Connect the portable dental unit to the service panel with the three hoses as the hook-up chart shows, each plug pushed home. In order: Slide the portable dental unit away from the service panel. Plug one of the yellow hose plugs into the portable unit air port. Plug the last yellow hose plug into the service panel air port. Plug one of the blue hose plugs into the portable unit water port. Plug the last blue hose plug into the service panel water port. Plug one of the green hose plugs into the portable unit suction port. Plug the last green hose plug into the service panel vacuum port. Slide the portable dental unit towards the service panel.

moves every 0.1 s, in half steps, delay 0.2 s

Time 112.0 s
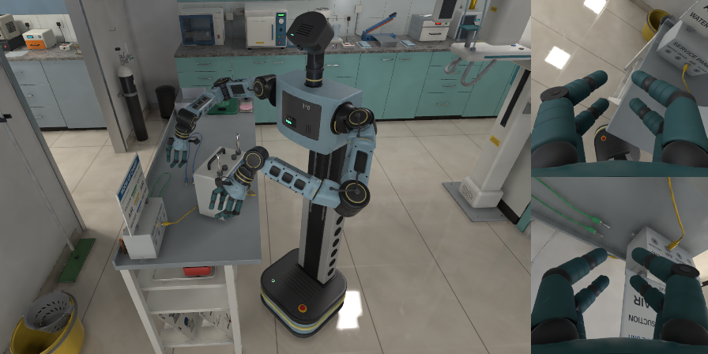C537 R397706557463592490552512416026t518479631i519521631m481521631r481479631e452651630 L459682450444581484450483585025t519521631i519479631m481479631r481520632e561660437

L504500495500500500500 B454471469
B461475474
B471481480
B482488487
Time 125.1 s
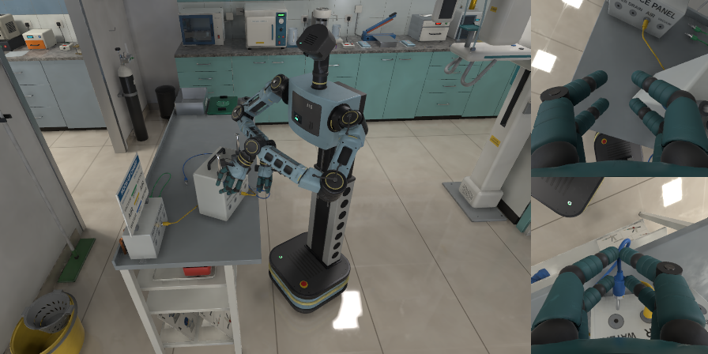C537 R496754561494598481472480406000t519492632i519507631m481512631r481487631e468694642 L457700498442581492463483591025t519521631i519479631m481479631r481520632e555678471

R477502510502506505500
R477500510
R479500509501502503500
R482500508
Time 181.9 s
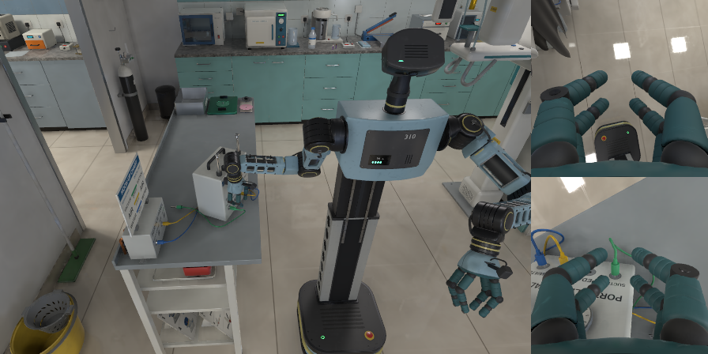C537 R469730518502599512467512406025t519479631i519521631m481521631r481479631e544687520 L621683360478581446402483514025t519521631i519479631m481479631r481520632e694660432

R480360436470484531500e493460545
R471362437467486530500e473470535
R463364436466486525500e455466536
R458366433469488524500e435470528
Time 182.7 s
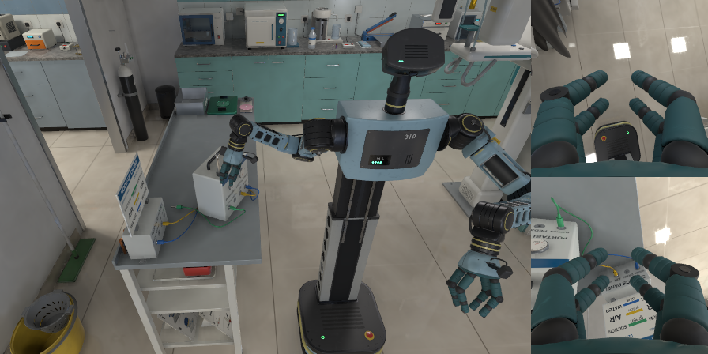C537 R461688497473595483481477404025t519480631i519521631m481521631r481479631e535677531 L621683361478581446402483514025t519521631i519479631m481479631r481520632e694660432

R465438436507494516500
R475462455508494512500
R486482477
R493492491503498503500
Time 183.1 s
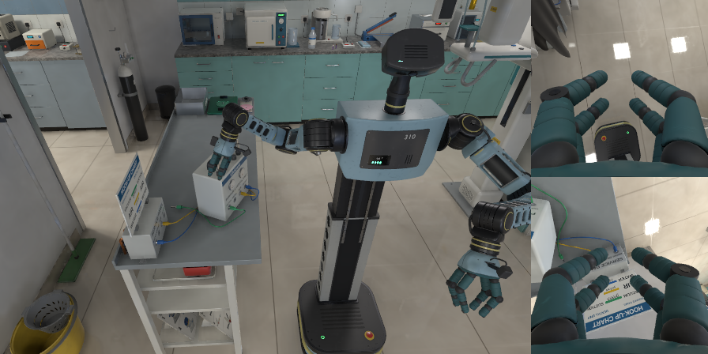C537 R453671483464591481487475404025t519480631i519521631m481521631r481479631e517668533 L621683360478581446402483514025t519521631i519479631m481479631r481520632e694660432

hold
hold
hold
hold
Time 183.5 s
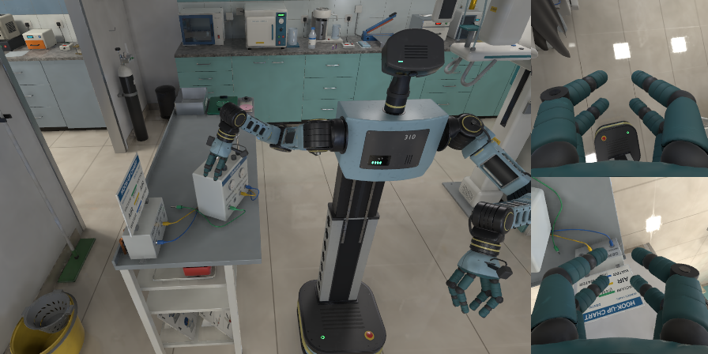C537 R451670481463591482489476403025t519480631i519521631m481521631r481479631e515667533 L621683360478581446402483514025t519521631i519479631m481479631r481520632e694660432

hold
hold
R503498503
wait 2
R503498503 B498499499
B493495497
B485489494
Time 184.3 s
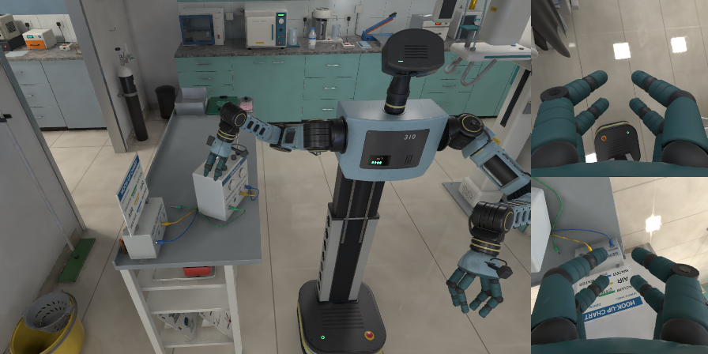C537 R452670481463591482489476403025t519480631i519521631m481521631r481479631e515667533 L621683360478581446402483514025t519521631i519479631m481479631r481520632e694660432

B477483490
B470478486
B463473483
B457469481
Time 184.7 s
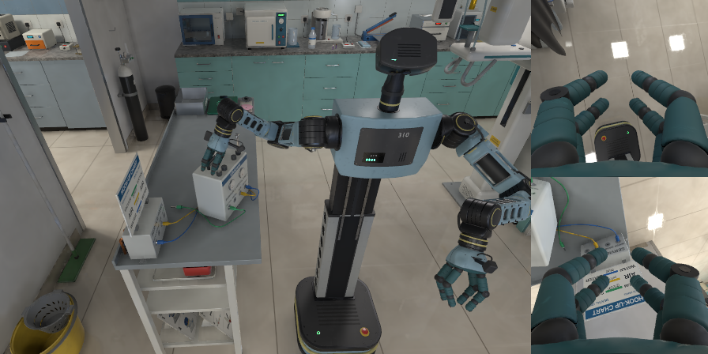C537 R445669494462591483486476404025t519480631i519521631m481521631r481479631e510667544 L611683368476581447403482516025t519521631i519479631m481479631r481520632e685660438

B452465479
B448463477
R501500503 B445461475
B444460474
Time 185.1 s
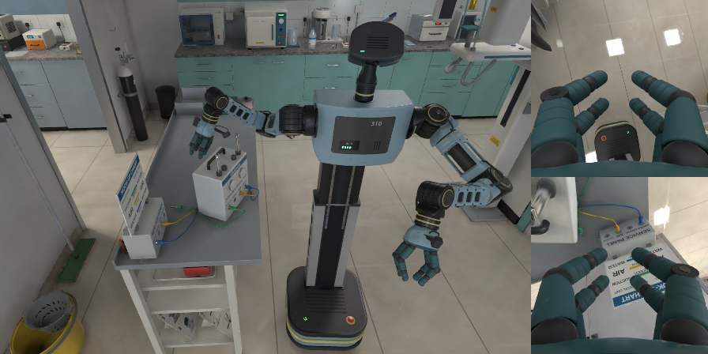C537 R429669523461591486480476405025t519480631i519521631m481521631r481479631e497667569 L587683388473581448404483522025t519521631i519479631m481479631r481520632e666660452

B443460474
B444460475
B446461476
B449463477
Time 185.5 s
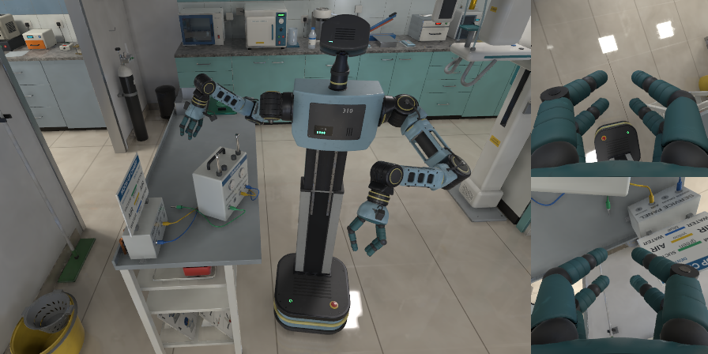C537 R414670561460591488473476407025t519480631i519521631m481521631r481479631e485667601 L560683413469581450406483530025t519521631i519479631m481479631r481520632e644660471

B453466479
B458470481
B464474484
B471479487
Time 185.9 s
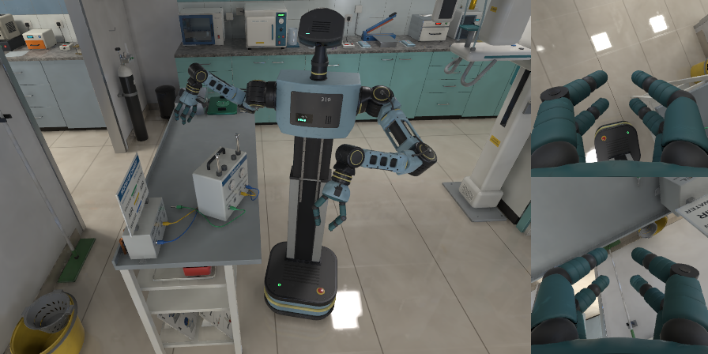C537 R403670589460591490468476408025t519480631i519521631m481521631r481479631e478667622 L542683434467581452408483535025t519521631i519479631m481479631r481520632e631660485

B478484490
B486490493
B494495497
hold
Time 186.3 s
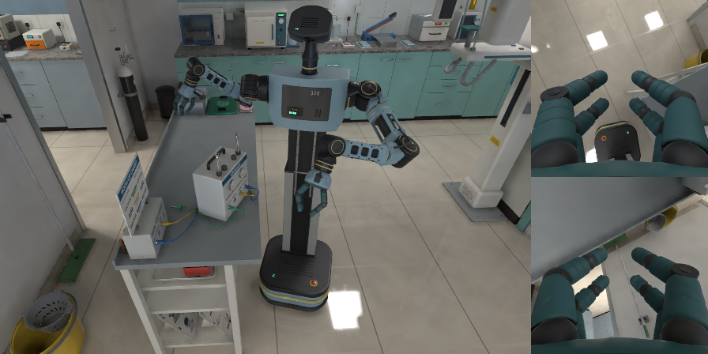C537 R398670609459591492464476410025t519480631i519521631m481521631r481479631e473667641 L530682448465581453409483539025t519521631i519479631m481479631r481520632e619660497

hold
hold
hold
hold
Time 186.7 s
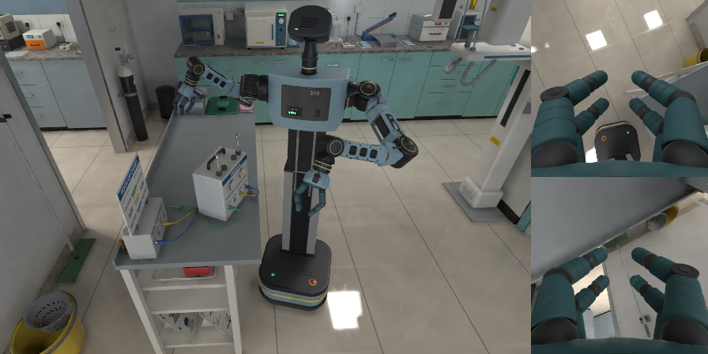C537 R398669608459591492464476410025t519480631i519521631m481521631r481479631e473667642 L530683447465581454409483539025t519521631i519479631m481479631r481520632e619660497

hold
hold
hold
R502506490500502500500
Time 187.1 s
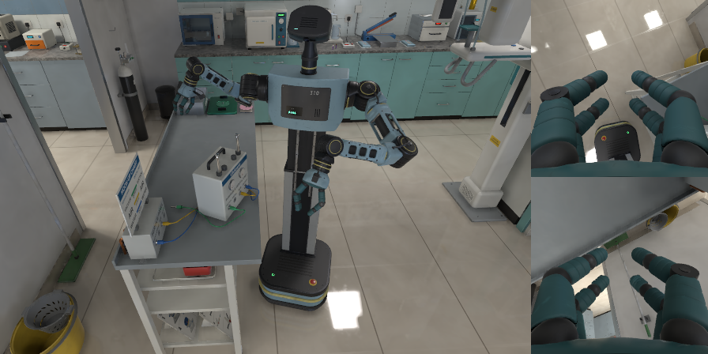C537 R398670609459591492464476410025t519480631i519521631m481521631r481479631e473667642 L530683448465581453409483539025t519521631i519479631m481479631r481520632e619660497

R498514478501504498500
R490532455501508496500
R485548431501512496500
R481568408500516496500
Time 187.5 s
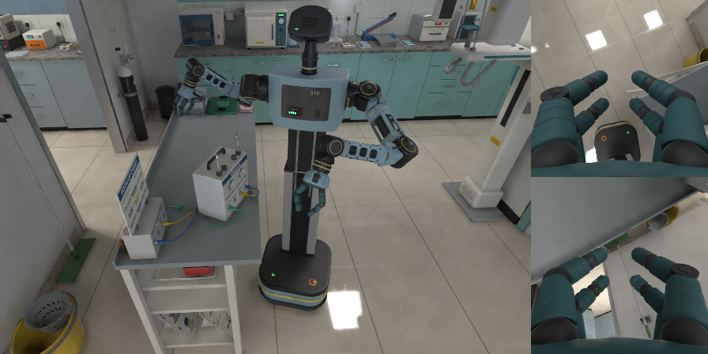C537 R398671606460591493463477410025t519480631i519521631m481521631r481479631e473667641 L530683447465581454409483539025t519521631i519479631m481479631r481520632e619660497

R479582392500518496500
R479594386499518497500
R479602386499516497500
R480608393496512499500
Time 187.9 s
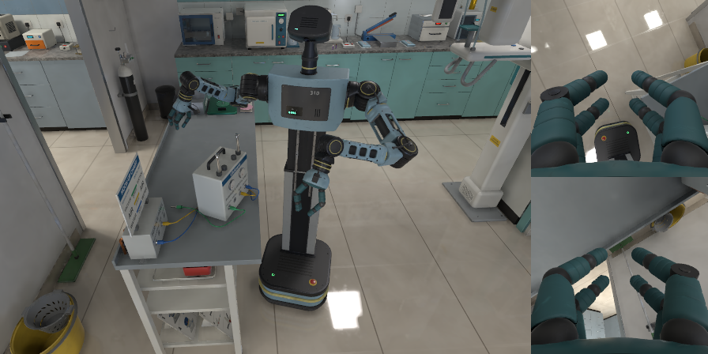C537 R394685589462593498453479414025t519480631i519521631m481521631r481479631e463669638 L530683448465581453409483539025t519521631i519479631m481479631r481520632e619660497

R484614401494508498500
R485620408493506497500
R489626416491504494500
R489632420492502488500
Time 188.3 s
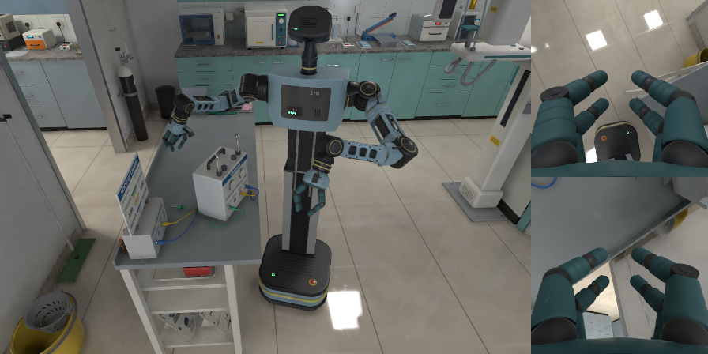C537 R390701573463593500447479418025t519480631i519521631m481521631r481479631e456671633 L530683447465581453409483539025t519521631i519479631m481479631r481520632e619660497

R491634425492502482500
R494634429494502476500
R502634432494502472500
R511626435497502469500
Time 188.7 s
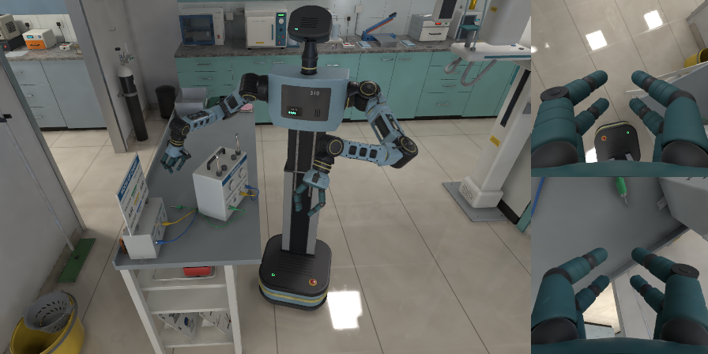C537 R388726558472596497443481420025t519480631i519521631m481521631r481479631e449677622 L530683448465581453409483539025t519521631i519479631m481479631r481520632e619660497

R523616438499500465500
R533600444502500468500
R540584449503498471500
R537562461502498479500
